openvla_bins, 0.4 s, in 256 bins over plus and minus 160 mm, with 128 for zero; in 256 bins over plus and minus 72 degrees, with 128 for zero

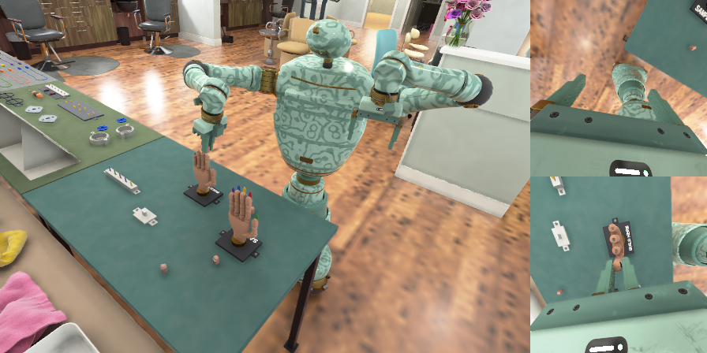R -199 -99 1018, -24 71 66, 58 -44 68, 15. L 318 -110 895, -7 81 58, -93 -27 27, 110. Base. Camera 749, 7 -81 -58

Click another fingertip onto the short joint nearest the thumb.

128 130 129 128 128 129 0 128 128 128 128 128 128 255 128 128 128
